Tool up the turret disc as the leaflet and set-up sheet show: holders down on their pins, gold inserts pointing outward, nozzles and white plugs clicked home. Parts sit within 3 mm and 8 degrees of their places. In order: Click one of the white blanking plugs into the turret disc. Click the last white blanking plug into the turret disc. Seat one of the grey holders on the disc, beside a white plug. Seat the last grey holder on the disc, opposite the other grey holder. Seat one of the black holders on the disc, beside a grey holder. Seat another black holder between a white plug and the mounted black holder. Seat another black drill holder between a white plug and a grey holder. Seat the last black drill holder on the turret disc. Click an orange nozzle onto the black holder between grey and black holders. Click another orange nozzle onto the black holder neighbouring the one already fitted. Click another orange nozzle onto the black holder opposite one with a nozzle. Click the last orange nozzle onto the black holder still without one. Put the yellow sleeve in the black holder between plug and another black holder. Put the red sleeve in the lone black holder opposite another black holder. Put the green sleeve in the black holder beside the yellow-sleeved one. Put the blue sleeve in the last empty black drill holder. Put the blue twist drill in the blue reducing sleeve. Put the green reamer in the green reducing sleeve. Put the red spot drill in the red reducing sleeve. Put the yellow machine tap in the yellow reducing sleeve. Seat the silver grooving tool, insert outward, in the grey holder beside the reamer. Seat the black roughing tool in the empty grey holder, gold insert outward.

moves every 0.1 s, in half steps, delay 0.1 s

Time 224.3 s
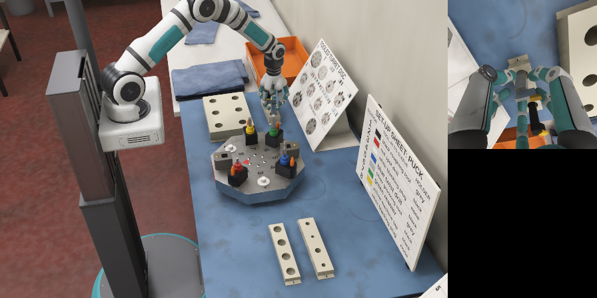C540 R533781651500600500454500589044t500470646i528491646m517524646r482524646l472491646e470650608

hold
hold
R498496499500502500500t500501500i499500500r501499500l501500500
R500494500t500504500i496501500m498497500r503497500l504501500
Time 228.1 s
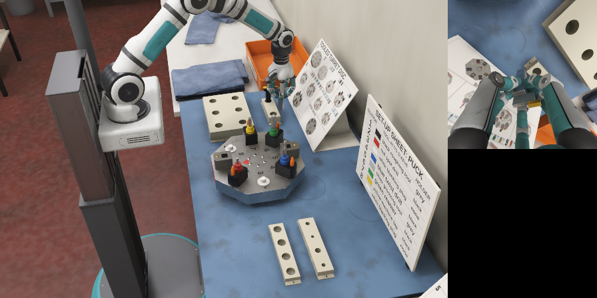C540 R541759635500600500513500599015t500484646i514496645m509512645r490512646l483495646e466637596

R521482434500582500500
R519482435500582500500t499515491i481499489m485489490l522508486
R514482434500580500500
R511482435498580499500
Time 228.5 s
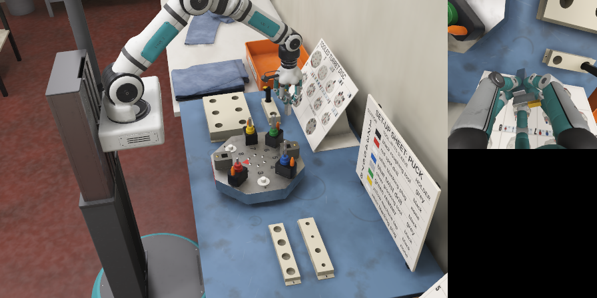C540 R546756621500600501568500574015t500484646i514496645m509512645r490512646l483494646e467635590

R510482434497582500500
R505482433500582500500
R501482432500582500500
R498482433500582500500t499515491i482498489m485490489l522509485
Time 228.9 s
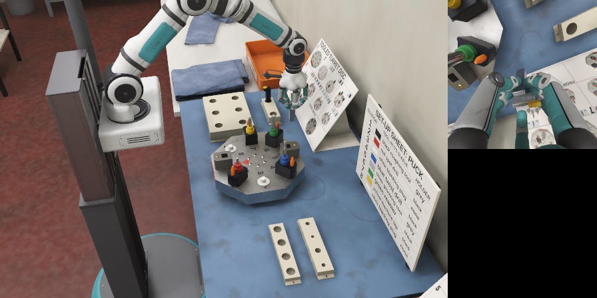C540 R548753607500600500598500521015t500484646i514496645m509512645r490512646l483494646e467632583

R494482435500582500500
R490482434500582500500
R488482433500580500500
R487482432500580500500t499515491i482497491m485491490l522508486
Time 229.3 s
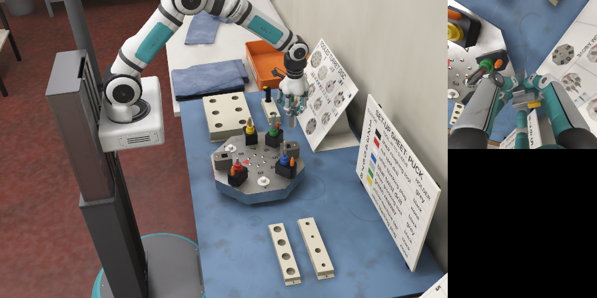C540 R547749593500600500592500461015t500484645i514496645m509512645r490512646l483495646e464628577

R479482429500582500500
R474482426500578500500
R472484422498564499500
R472490422499548502500
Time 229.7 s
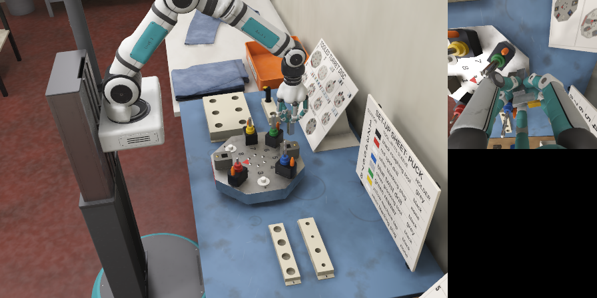C540 R542746577500600500557500418015t500484646i514496646m509512645r490512646l483494646e459624570

R481504440499530502500
R491514464
R496510485500502500500t499515491i482496490m485492491r513482486l522509485
hold
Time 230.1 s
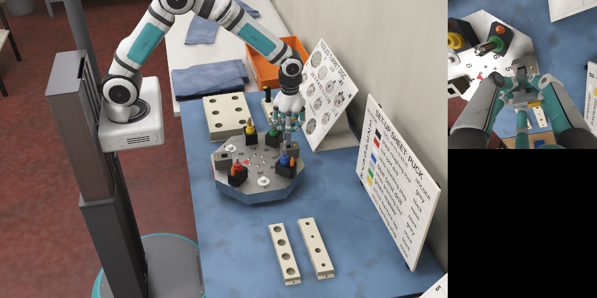C540 R540749568500600500545500411015t500484646i514496646m509512645r490512646l483494646e459623567

hold
hold
hold
R498498499
Rt499515491i483496491m485493491
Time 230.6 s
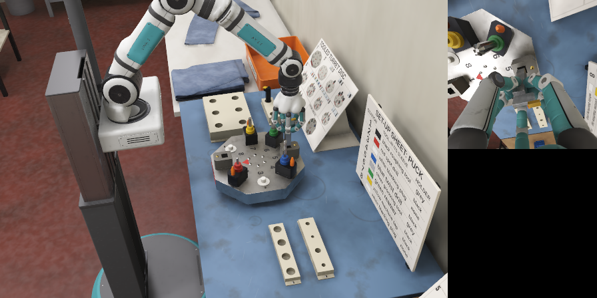C540 R540749568500600500545500411015t500484646i514496646m509512645r490512646l483495646e459623567

R498498499t499515491
Rt499515490
Rt499515490i483495491
R498496499500502500500t499515490
R498498499t499515491
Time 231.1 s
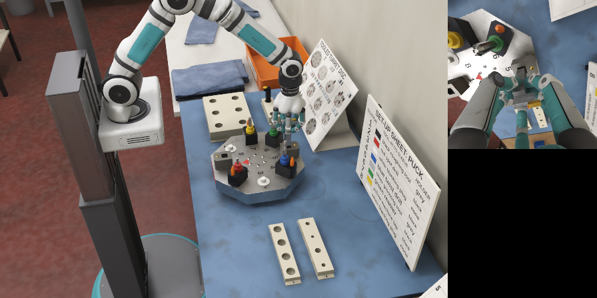C540 R540749568500600500545500411015t500484645i514496646m509512645r490512646l483495646e459623567

R501498498500500503500t499515491
R503500500502500504500t499515491
R503502500500500503500t499515491m485494492
R498504499t499515491
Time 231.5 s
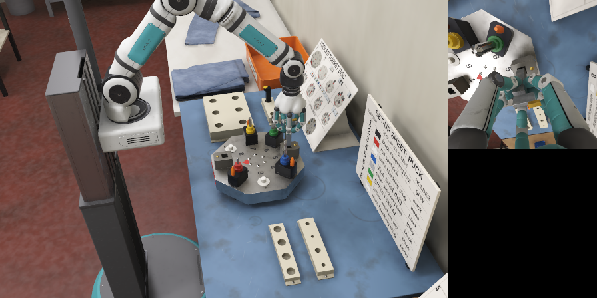C540 R540749569498600501545502411015t500484645i514496646m509512645r490512646l483495646e461625567

R497504498t499515491r513481486
R497506498t499515491
R498506499t498515491i484494492
R498506499t498515491
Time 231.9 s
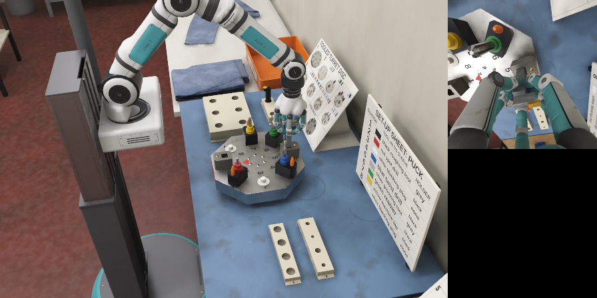C540 R540751568497600500545501411015t500484645i514496646m509512645r490512646l483495646e462625567

R498506499t498515491
R497508498t498515491l523509484
R498508499t498515491
R498508499t498515491
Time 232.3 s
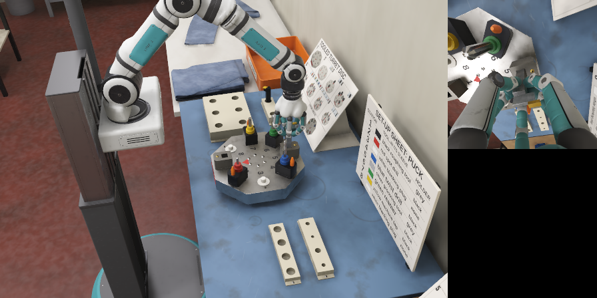C540 R540754568497600500545501411015t500484645i514496646m509512645r490512646l483495646e463626567

R498506499t498515491
R497506498t498515491r513481485
R498506499t498515491m485495492
R498506499t498515491
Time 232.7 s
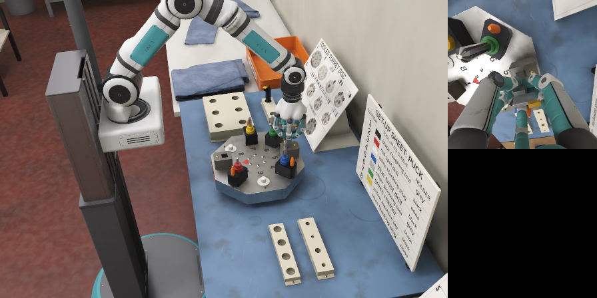C540 R540756568497600500545501411015t500484645i514496646m509512645r490512646l483495646e464627567

R498506499t498515491
R497508498t498515491
R497508498t498515491
R498506499t498515491
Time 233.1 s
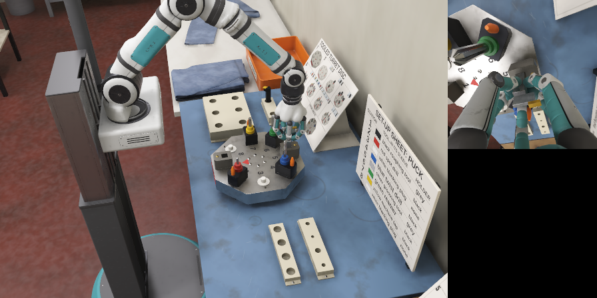C540 R540758568497600500545501411016t500484645i514496646m509512645r490512646l483495646e465628567

R498506499t498515491r512481485
R497506500t498515491
R498506499t498515491
R498504499t498515491r512482486
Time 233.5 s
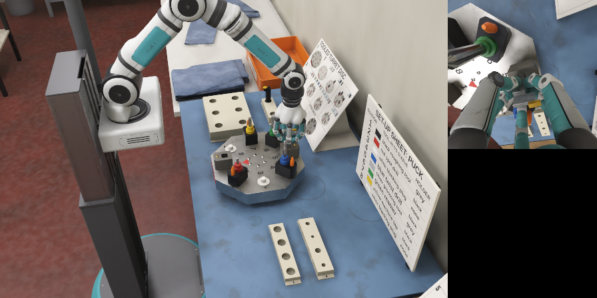C540 R540760569497600500545501411015t500484645i514496646m509512645r490512646l483495646e466629567

Rt498515491
Rt498515491r511482487
Rt498515491
Rt498515491
R498502499t499508496i493499497m494496497r506490494l512505493
R498500499t500499500i499500500m500499500r501500500l501500500
Ri501500500m500501500r500501500l499500500
R498500499m500501500
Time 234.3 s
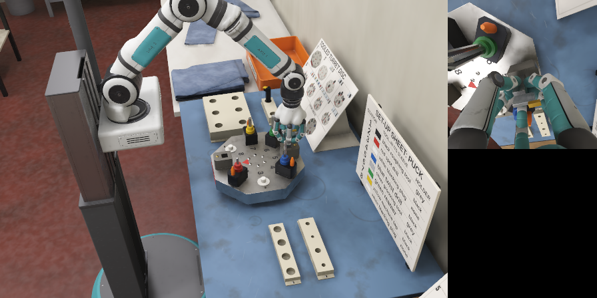C540 R540761568497600500545501411019t500482646i516496646m510513646r489514646l481494647e466629567

R498498499t500500499i501499499r500500499l500500499
Rt500499500i501499500m500502500r499500500l500500499
R497484498t500495500i505497500m503505500r497504500l496499500
R497462498t500489501i510495501m507511500r493509500l491497500
R497436500i511496501r493510500l490497500
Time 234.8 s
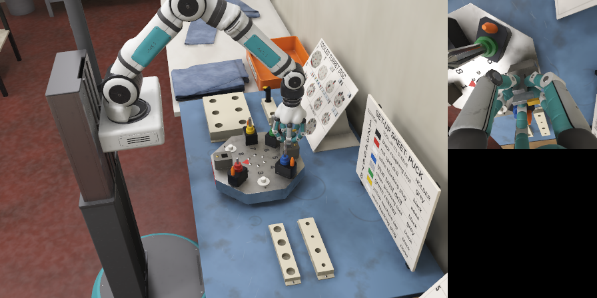C540 R540757568498600500545501411028t500477646i520494646m513517646r487517646l478493646e464628567

R498414506m505507501r496507501l494498501
R501418520500498500500
R503444541500496500500i502499500
R510476566502492501500
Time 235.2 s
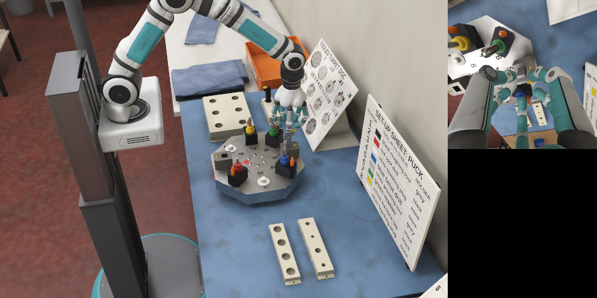C540 R540742573498600500546501411043t500470646i528491647m517524646r482524647l471491647e457622568

R521502588502488501500
R525518603500484500500
R522522615501480498500
R513522624501478498500
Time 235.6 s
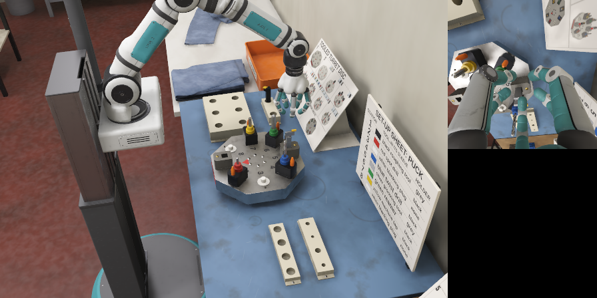C540 R546744595498600500556501417043t500470646i528491646m517524646r483524647l472491647e462627577

R507522627501478498500
R500524629501476498500
R494524630501476498500
R484524631502476497500
